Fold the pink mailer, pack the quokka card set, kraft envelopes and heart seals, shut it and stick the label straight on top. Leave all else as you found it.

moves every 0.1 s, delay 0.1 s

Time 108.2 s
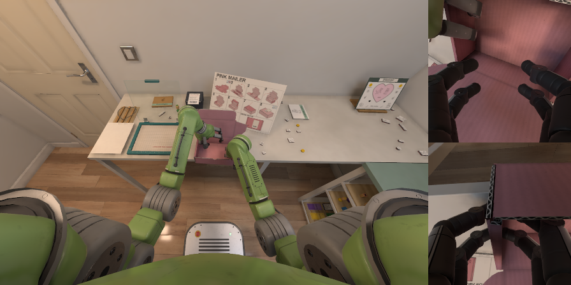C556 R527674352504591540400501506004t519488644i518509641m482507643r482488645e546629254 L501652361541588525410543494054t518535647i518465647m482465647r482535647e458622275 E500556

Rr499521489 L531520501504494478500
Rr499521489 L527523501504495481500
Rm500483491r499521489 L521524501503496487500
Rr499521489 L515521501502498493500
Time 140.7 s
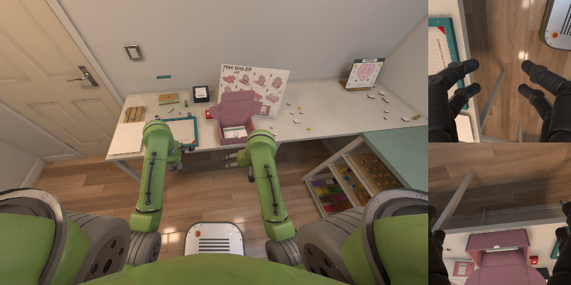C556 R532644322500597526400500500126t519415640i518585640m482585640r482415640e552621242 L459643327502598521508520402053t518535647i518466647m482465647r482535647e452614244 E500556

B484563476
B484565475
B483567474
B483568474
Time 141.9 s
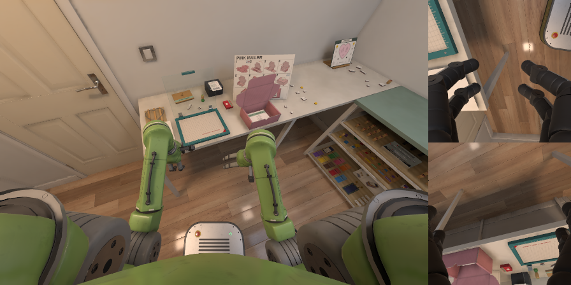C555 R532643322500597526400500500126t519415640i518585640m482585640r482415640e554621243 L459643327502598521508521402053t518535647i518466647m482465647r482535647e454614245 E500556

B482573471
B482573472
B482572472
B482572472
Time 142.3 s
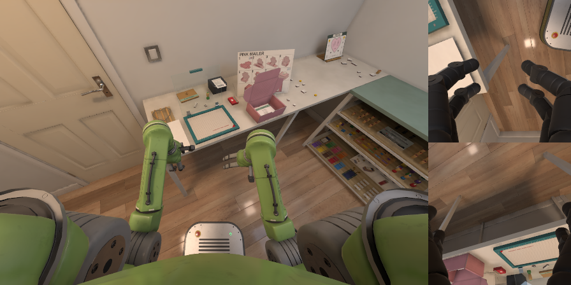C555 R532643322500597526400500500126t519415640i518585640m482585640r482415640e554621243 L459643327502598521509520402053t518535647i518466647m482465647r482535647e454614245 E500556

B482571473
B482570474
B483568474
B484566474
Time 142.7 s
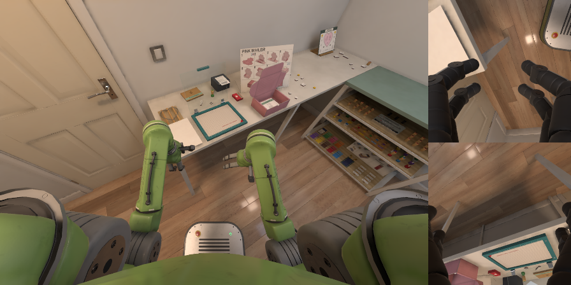C555 R532643322500597526400500500126t519415640i518585640m482585640r482415640e553621243 L459643327502598521509521402053t518535647i518466647m482465647r482535647e454614245 E500556

B484565475
B484563476
B485561477
B485558477
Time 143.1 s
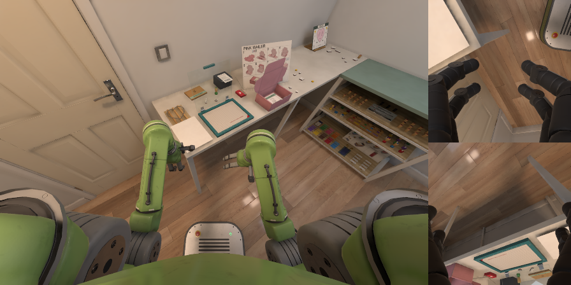C556 R532643322500597526400500500126t519415640i518585640m482585640r482415640e553621242 L459643327502598521509520402053t518535647i518466647m482465647r482535647e453614245 E500556

B486556478
B486553479
B487551481
B488547482
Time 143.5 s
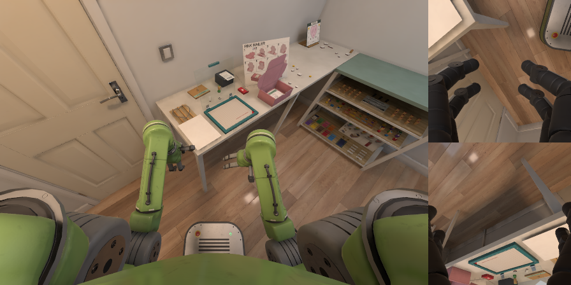C555 R533643322500597526400500500126t519415640i518585640m482585640r482415640e553621242 L459643327502598521509520402053t518535647i518466647m482465647r482535647e453614245 E500556

B489544483
B489541484
B490538485
B491535487
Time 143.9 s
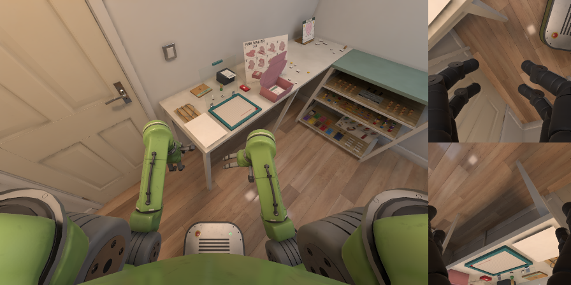C556 R533643322500597526400500500126t519415640i518585640m482585640r482415640e552621242 L459643327502598521509520402053t518535647i518466647m482465647r482535647e452614244 E500556

B492531488
B493528489
B494524490
B494520492
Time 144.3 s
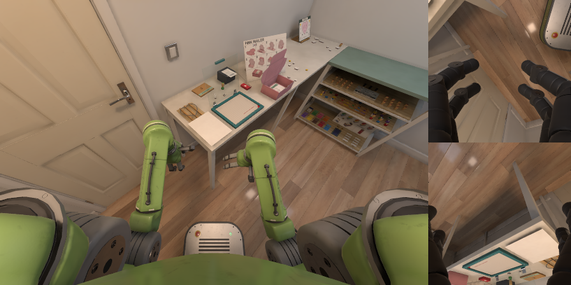C555 R533643322500597526400500500126t519415640i518585640m482585640r482415640e552621242 L460643327502598521509521402053t518535647i518466647m482465647r482535647e452614244 E500556

B495516494
B497512496
B498509497
B499505498
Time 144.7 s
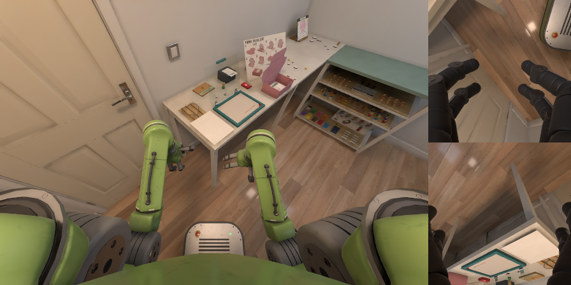C555 R533643322500597526400500500126t519415640i518585640m482585640r482415640e551621242 L460643327502598521509521403053t518535647i518466647m482465647r482535647e451614244 E500556

B500503498
B503505496
B506511491
B511517486
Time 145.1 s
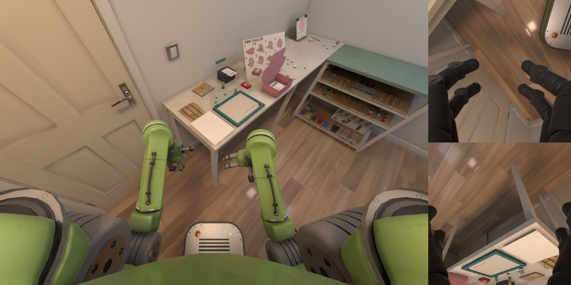C555 R532643322500597526400500500126t519415640i518585640m482585640r482415640e550621241 L459643327502598521508521403053t518535647i518466647m482465647r482535647e450614244 E500556

B515524481
B519530476
R497500502500500500500 B522535471
B525540467
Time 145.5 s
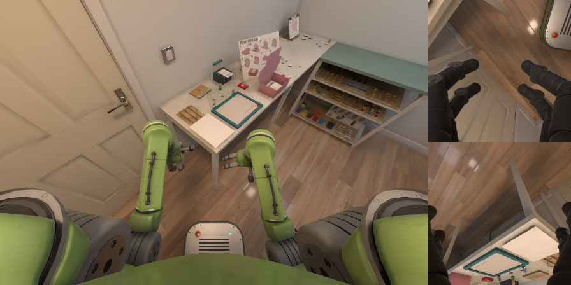C555 R532643322500597526400500500126t519415640i518585640m482585640r482415640e551621241 L459643327502598521509521403053t518535647i518466647m482465647r482535647e451614243 E500556

R500500500 B529545463
B532549459
B534552456
B536556453
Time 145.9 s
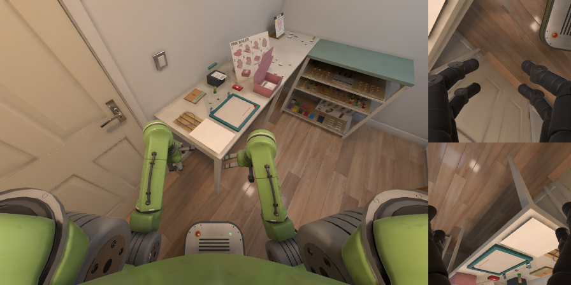C555 R532643322500597526400499500126t519415640i518585640m482585640r482415640e552621241 L459643327502598521508521403053t518535647i518466647m482465647r482535647e452614242 E500556

B539559451
B540561449
B541562448
B542563447
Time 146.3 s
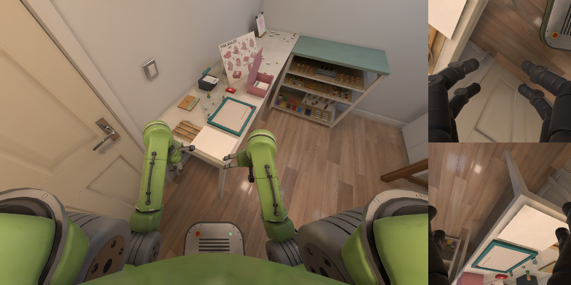C555 R532643322500597526400500500126t519415640i518585640m482585640r482415640e553621240 L459643327502598521509521403053t518535647i518466647m482465647r482535647e453614242 E500556

B542563447
B542563447
B541562448
B540560449
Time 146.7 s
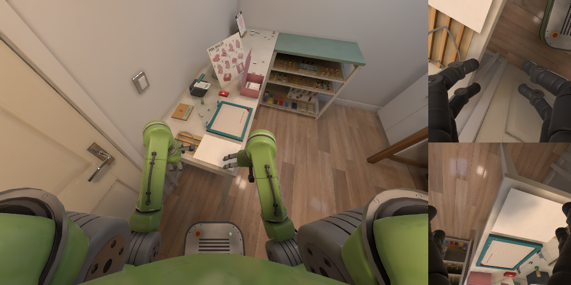C555 R532643322500597526400500500126t519415640i518585640m482585640r482415640e553621240 L459643327502598521509520402053t518535647i518466647m482465647r482535647e453614241 E500556

B538558451
B536555454
B534553456
B532549460
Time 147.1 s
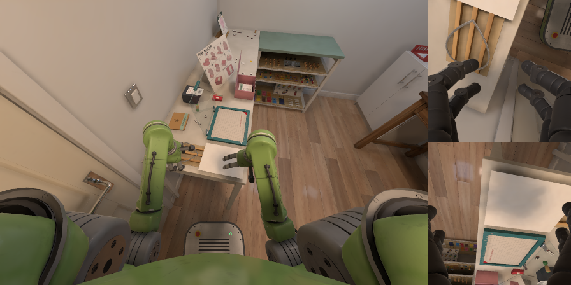C556 R533643322500597526400500500126t519415640i518585640m482585640r482415640e553621240 L460643327502598521509520402053t518535647i518466647m482465647r482535647e453614242 E500556

B528544464
B525539467
B522534471
B518529476
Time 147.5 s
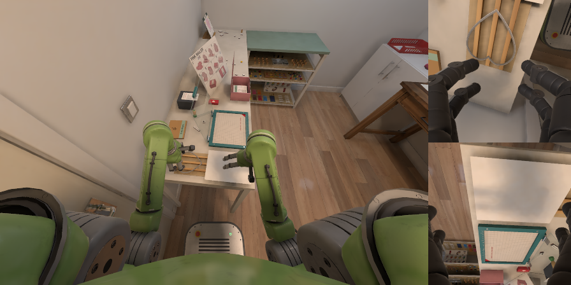C556 R533643322500597526400500500126t519415640i518585640m482585640r482415640e553621240 L460644326502598520509520402053t518535647i518466647m482465647r482535647e453614242 E500556

B514523482
B510517486
B507511491
hold
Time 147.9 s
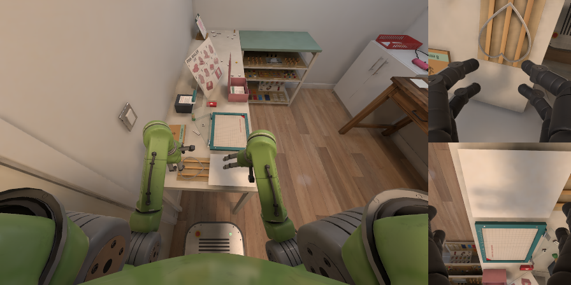C556 R533643321500597526400500500126t519415640i518585640m482585640r482415640e551621240 L460643326502598521509520402053t518535647i518466647m482465647r482535647e452614243 E500556

hold
hold
hold
hold
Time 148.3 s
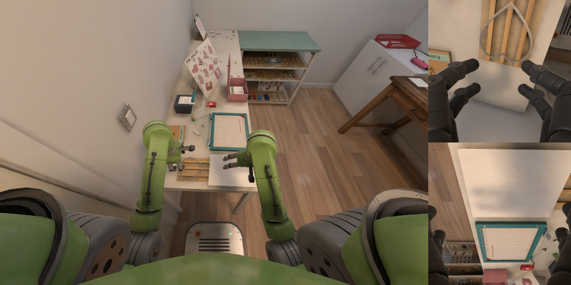C555 R532643322500597526400500500126t519415640i518585640m482585640r482415640e550621241 L459643327502598521508521402053t518535647i518466647m482465647r482535647e450614244 E500556

hold
Li500499500m500499500
Lt500511501i500489501m500489501r500511501
Lt500533499i500466499m500467499r500533499
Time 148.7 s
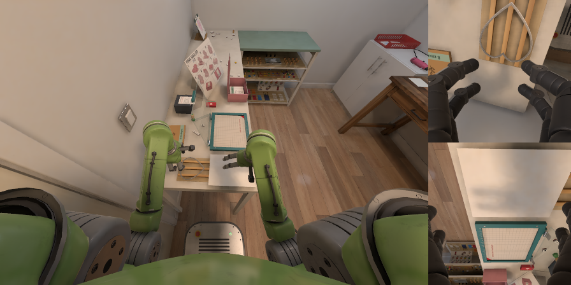C556 R532643322500597526400500500126t519415640i518585640m482585640r482415640e550621241 L459643327502598521509520402055t518535647i518465647m482465647r482535647e450614244 E500556

Lt500552489i500446489m500446489r500554489
Lt500551480i500448482m500448482r500552482
Lt500532482i500465482m500465482r500535482
Lm500483489r500517489
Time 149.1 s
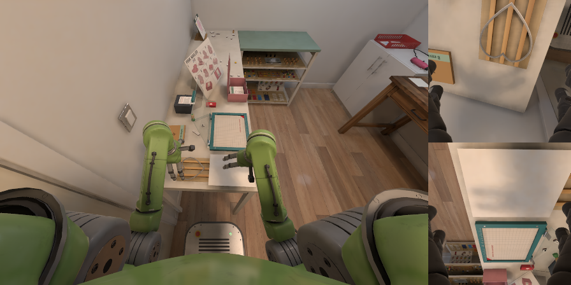C556 R532643322500597526400500500126t519415640i518585640m482585640r482415640e550621241 L459643327502598521508520402126t518591635i518408636m482408636r482592636e450614244 E500556

hold
Lt500506494
hold
L498500502t500498501i500503502m500504502r500497502
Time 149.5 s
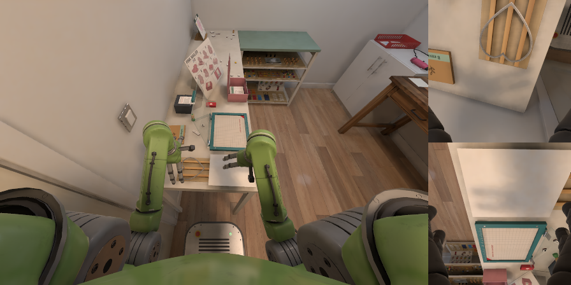C556 R532643322500597526400500500126t519415640i518585640m482585640r482415640e550621241 L459643327502598521508520402126t518601627i518399629m482397629r482603628e450614244 E500556

L488504517497501500500t500495504i500506504m500506504r500494504e502503522
L477508535495501501500e501502543
L471510546494501501500t500495504i500506503m500505503r500494503e499498553
L472510549494501501500t500495504m500505502r500495503
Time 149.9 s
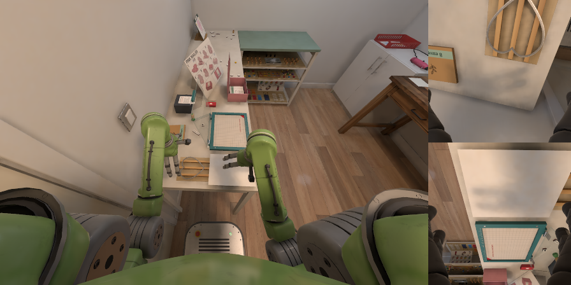C555 R532643322500597526400500500126t519415640i518585640m482585640r482415640e550621241 L453645336501599516507515401126t518596631i518404633m482403632r482597632e450614253 E500556

L477509550494501501500t500499501i500499500m500501501r500499501
L482508551495501501500t500495503i500506504m500506504r500493504
L488507552497501501500t500499501i500502501m500502501r500498501
L493506553498501501500t500497502i500506503m500506503r500495503
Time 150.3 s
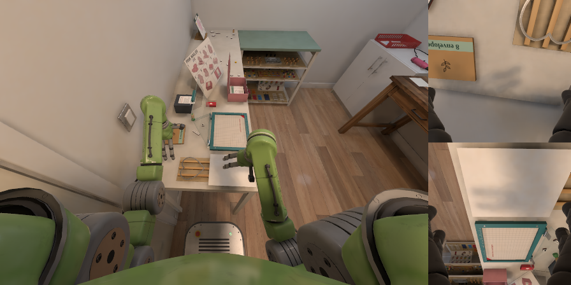C556 R532643322500597526400500500126t519415640i518585640m482585640r482415640e550621241 L444649356501600506506506400126t518591634i518409636m482408635r482591636e449610276 E500556

L496505554498501501500t500501500i500498499m500499499r500502499
L498505556498501501500
L500505555499500501500
L500504551499500501500
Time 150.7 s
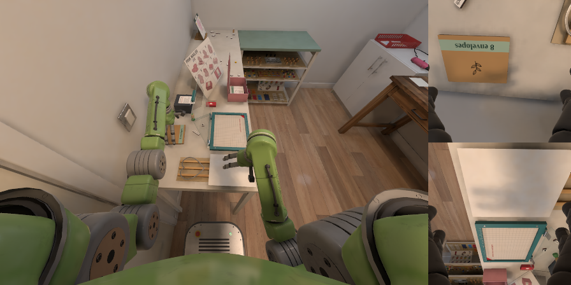C556 R532643321500597526400500500126t519415640i518585640m482585640r482415640e550621240 L443652379501600500504500400126t518592635i518408635m482409635r482592635e447602300 E500556

L500502533
hold
hold
hold
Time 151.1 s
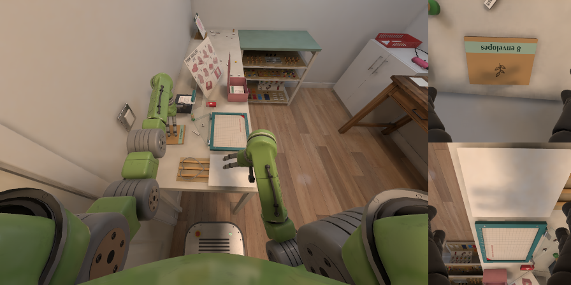C556 R532643321500597526400500500126t519415640i518585640m482585640r482415640e550620239 L442653390500600499504499400126t518592635i518408635m482408635r482592635e446593313 E500556

hold
hold
L500500501
L500500501
